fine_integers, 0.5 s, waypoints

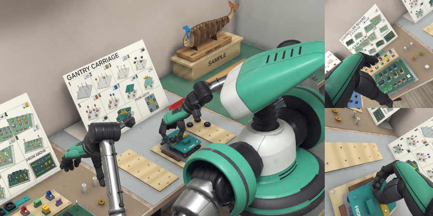R 490 -112 909, -1 0 -100, 78 62 -1, 18, tips 13 31 124, 24 64 125, 6 64 125, -10 40 61, -21 39 55. L 363 380 1116, 0 0 -100, -100 0 0, 96, tips 15 12 123, 21 -106 124, 4 -106 125, -13 -107 122, -28 -104 102. Base. Camera -591 1088 2065, 58 -61 -53, -73 -68 -1
49007,-11178,90921,-13655,-28254,72,1777,1315,3094,12388,2359,6358,12495,641,6384,12484,-963,3979,6106,-2069,3932,5510,36312,37992,111550,22209,-22217,7,9600,1503,1201,12308,2110,-10567,12423,396,-10621,12530,-1254,-10690,12154,-2815,-10438,10221,0,0,0

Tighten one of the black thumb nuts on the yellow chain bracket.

49006,-11186,90882,-21475,-22924,57,59,2087,6041,11141,2152,4828,11980,566,4871,11857,-956,4067,5742,-2102,4029,5213,36313,37986,111566,22210,-22219,9,9600,1503,1201,12308,2110,-10567,12423,396,-10621,12529,-1254,-10690,12154,-2815,-10438,10221,0,13,0
